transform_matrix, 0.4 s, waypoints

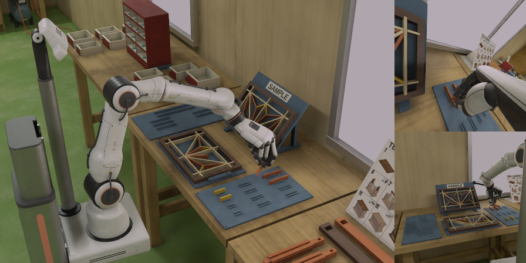R 675 -26 72, 9 -7 -99, 68 -73 11, 0, tips 21 57 176, 33 78 178, 9 78 178, -14 61 80, -31 59 72. Base. Camera -160 -1535 1233, 30 80 -51, 93 -36 -2
matrix: 0.731 0.676 0.093 0.675 0.682 -0.728 -0.066 -0.026 0.024 0.111 -0.993 0.072; gripper: 0.000; thumb: 0.021 0.057 0.176; index: 0.033 0.078 0.178; middle: 0.009 0.078 0.178; ring: -0.014 0.061 0.080; little: -0.031 0.059 0.072
base: 0.000 0.000 0.000

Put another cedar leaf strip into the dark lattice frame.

matrix: 0.257 0.960 0.111 0.614 0.965 -0.261 0.029 0.057 0.057 0.100 -0.993 0.073; thumb: 0.024 0.086 0.164; index: 0.031 0.062 0.172; middle: 0.007 0.062 0.170; little: -0.030 0.059 0.073
